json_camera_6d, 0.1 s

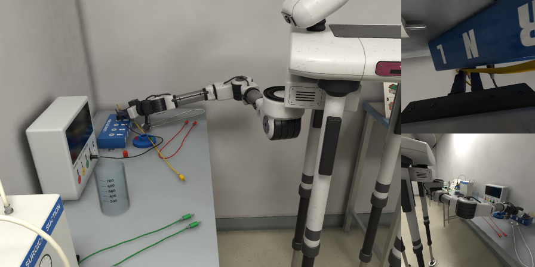R -364 -95 1585, -83 11 54, -46 41 -79, 11. Base. Camera 688, -2 -89 -45
{"arm": {"position": [-0.364, -0.095, 1.585], "rotation": [0.308, 0.907, 0.288, -0.458, 0.407, -0.790], "gripper": 0.011}, "base": [0.000, 0.000, 0.000]}

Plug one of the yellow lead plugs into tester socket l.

{"arm": {"position": [-0.364, -0.097, 1.585], "rotation": [0.319, 0.907, 0.276, -0.466, 0.403, -0.788], "gripper": 0.000}, "base": [0.000, 0.000, 0.000]}
